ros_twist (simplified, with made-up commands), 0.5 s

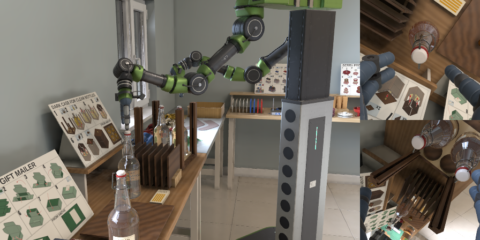R 500 420 1170, 2 44 -90, -25 -87 -43, 126, tips 0 -75 145, 12 74 146, -12 74 146. L 150 850 1094, 8 -3 -100, -94 34 -8, 66, tips 0 42 146, 12 -41 147, -12 -41 147. Base. Camera -1173 1410 1414, 83 -52 -21, -53 -85 -1

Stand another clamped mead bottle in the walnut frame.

right_twist: {linear: {x: 0.000, y: 0.000, z: 0.000}, angular: {x: 0.00, y: 0.00, z: 0.00}}
right_gripper: {position: 0.126}
right_thumb: {thumb_x: 0.000, thumb_y: 0.000, thumb_z: 0.000}
right_index: {index_x: 0.000, index_y: 0.000, index_z: 0.000}
right_middle: {middle_x: 0.000, middle_y: 0.000, middle_z: 0.000}
left_twist: {linear: {x: 0.000, y: 0.000, z: -0.012}, angular: {x: 0.00, y: 0.00, z: 0.00}}
left_gripper: {position: 0.066}
left_thumb: {thumb_x: 0.000, thumb_y: 0.000, thumb_z: 0.000}
left_index: {index_x: 0.000, index_y: 0.000, index_z: 0.000}
left_middle: {middle_x: 0.000, middle_y: 0.000, middle_z: 0.000}
cmd_vel: {linear: {x: 0.000, y: 0.000}, angular: {z: 0.000}}
